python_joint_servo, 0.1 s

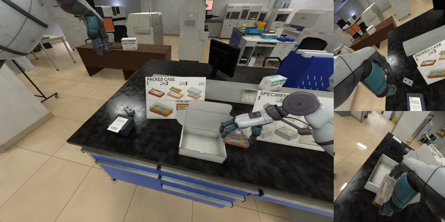R joints 14 70 10 123 97 -72 -40, 496 -375 155, 0 0 -100, 39 92 0, 101, tips 21 -1 154, 30 119 155, 6 120 154. L joints 106 43 -48 101 61 -103 43, 763 221 489, 0 0 -100, -100 0 0, 44, tips 21 -26 153, 30 -90 155, 6 -90 154. Torso joints 483. Base. Camera 198 -8 623, 74 -6 -67, -9 -100 0
right.servo_j([0.241, 1.226, 0.182, 2.149, 1.697, -1.263, -0.704])
right.gripper.move(0.101)
right.move_thumb(0.021, -0.001, 0.154)
right.move_index(0.030, 0.119, 0.155)
right.move_middle(0.006, 0.120, 0.154)
left.servo_j([1.848, 0.744, -0.834, 1.761, 1.066, -1.805, 0.753])
left.gripper.move(0.044)
left.move_thumb(0.021, -0.026, 0.153)
left.move_index(0.030, -0.090, 0.155)
left.move_middle(0.006, -0.090, 0.154)
torso.move(0.483)
base.move(0.000, 0.000, 0.000)

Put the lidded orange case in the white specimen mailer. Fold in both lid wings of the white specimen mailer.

right.servo_j([0.409, 1.257, -0.003, 2.201, 1.655, -1.196, -0.570])
right.gripper.move(0.086)
right.move_thumb(0.023, 0.030, 0.154)
right.move_index(0.030, 0.099, 0.157)
right.move_middle(0.006, 0.109, 0.154)
left.servo_j([1.844, 0.745, -0.834, 1.762, 1.065, -1.802, 0.754])
left.gripper.move(0.043)
left.move_middle(0.006, -0.091, 0.154)
torso.move(0.484)
